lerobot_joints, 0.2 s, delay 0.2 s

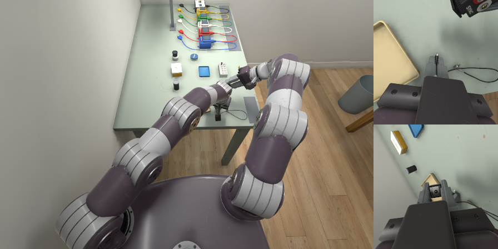R joints 33 56 20 53 -127 -67 147, 581 -337 97, 36 64 -68, -33 -59 -73, 25. L joints -48 78 -3 47 -11 38 26, 511 -274 18, 32 -18 -93, -50 -87 -1, 6. Torso joints 600. Camera 10 -16 740, 51 -9 -86, -19 -98 0
{"right_j1.pos": 33.3, "right_j2.pos": 56.3, "right_j3.pos": 19.8, "right_j4.pos": 53.2, "right_j5.pos": -127.4, "right_j6.pos": -67.1, "right_j7.pos": 146.7, "right_grip.pos": 26, "left_j1.pos": -48.1, "left_j2.pos": 78.3, "left_j3.pos": -3.1, "left_j4.pos": 46.9, "left_j5.pos": -11.3, "left_j6.pos": 37.7, "left_j7.pos": 25.8, "left_grip.pos": 7, "t1.pos": 599.9}

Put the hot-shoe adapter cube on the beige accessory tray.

{"right_j1.pos": 33.3, "right_j2.pos": 56.3, "right_j3.pos": 19.8, "right_j4.pos": 53.2, "right_j5.pos": -127.4, "right_j6.pos": -67.1, "right_j7.pos": 146.7, "right_grip.pos": 15, "left_j1.pos": -48.1, "left_j2.pos": 78.5, "left_j3.pos": -3.2, "left_j4.pos": 46.7, "left_j5.pos": -11.2, "left_j6.pos": 37.9, "left_j7.pos": 25.6, "left_grip.pos": 21, "t1.pos": 600.0}
